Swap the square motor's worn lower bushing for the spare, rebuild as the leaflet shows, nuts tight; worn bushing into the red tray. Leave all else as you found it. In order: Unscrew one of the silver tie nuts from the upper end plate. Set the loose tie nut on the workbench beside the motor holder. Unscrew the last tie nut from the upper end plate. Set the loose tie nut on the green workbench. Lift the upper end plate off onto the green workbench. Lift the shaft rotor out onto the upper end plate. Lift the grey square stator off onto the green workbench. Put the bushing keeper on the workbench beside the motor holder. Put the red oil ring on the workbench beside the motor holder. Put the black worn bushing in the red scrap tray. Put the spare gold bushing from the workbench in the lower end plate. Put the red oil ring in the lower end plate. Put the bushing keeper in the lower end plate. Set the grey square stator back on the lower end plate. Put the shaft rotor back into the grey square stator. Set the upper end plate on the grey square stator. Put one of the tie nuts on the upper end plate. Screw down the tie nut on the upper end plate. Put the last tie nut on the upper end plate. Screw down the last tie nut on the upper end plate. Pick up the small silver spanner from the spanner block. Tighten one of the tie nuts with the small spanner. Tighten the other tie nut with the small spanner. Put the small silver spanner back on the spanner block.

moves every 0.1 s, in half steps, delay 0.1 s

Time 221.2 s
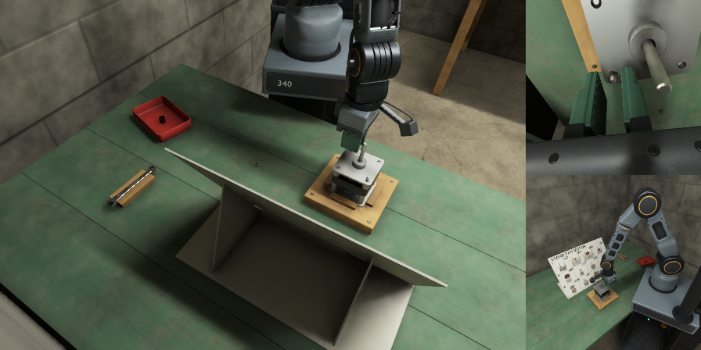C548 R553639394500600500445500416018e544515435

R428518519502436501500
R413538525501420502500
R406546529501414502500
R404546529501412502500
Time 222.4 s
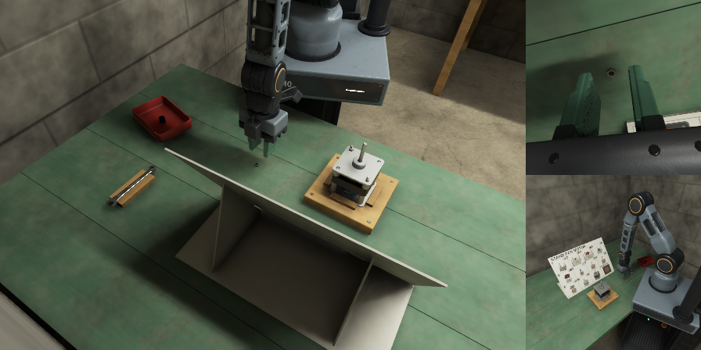C548 R506657408501600500582500442030e515525425

hold
hold
R491522490500500500494
R486544479
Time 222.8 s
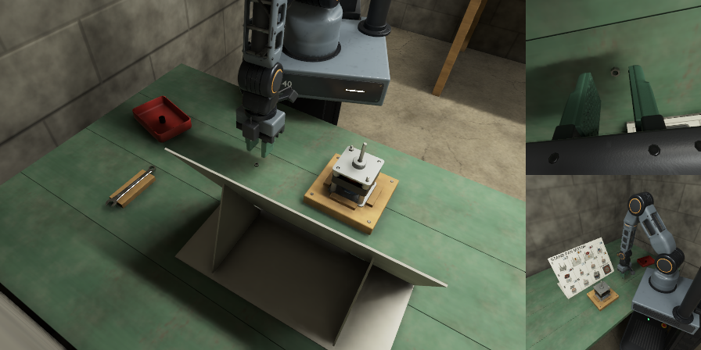C548 R505658408500600500583500444030e514525425

R490546484
R497534495
R500522500
R500514500
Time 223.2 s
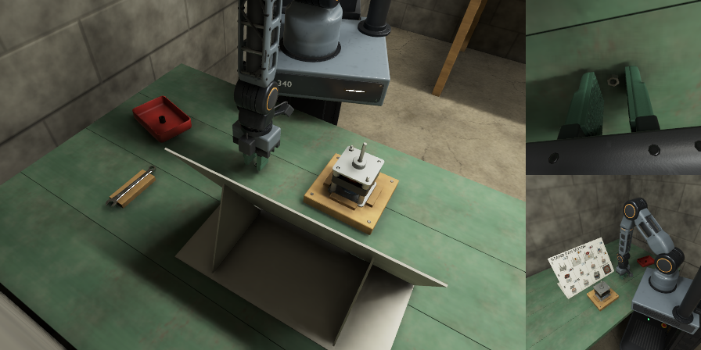C548 R503667405500600500583500444024e510533418

hold
hold
R500500500500502500476
hold
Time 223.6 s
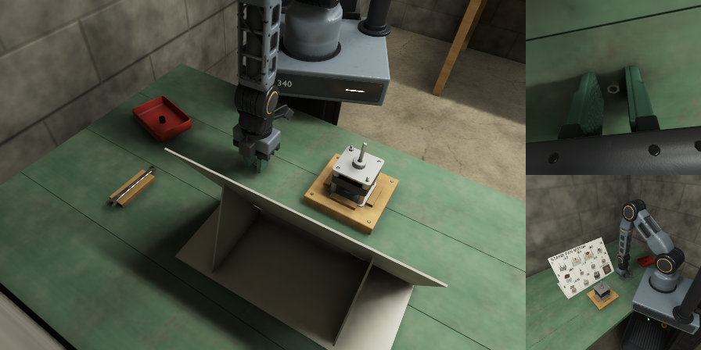C548 R503668405500600500583500444024e510535417

hold
hold
hold
hold
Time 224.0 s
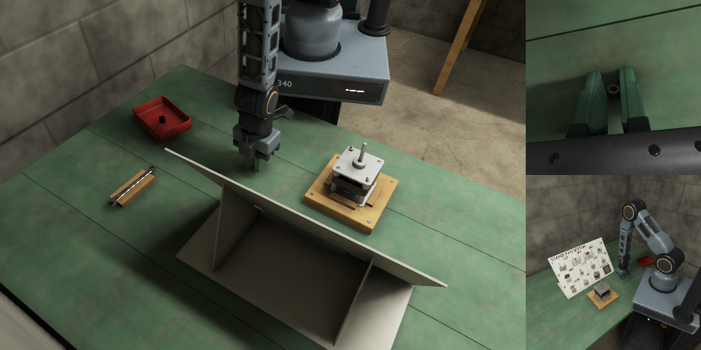C548 R503668405500600500583500444011e510535417

hold
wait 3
R500472500
R502442499500494500500
R513434495500474500500
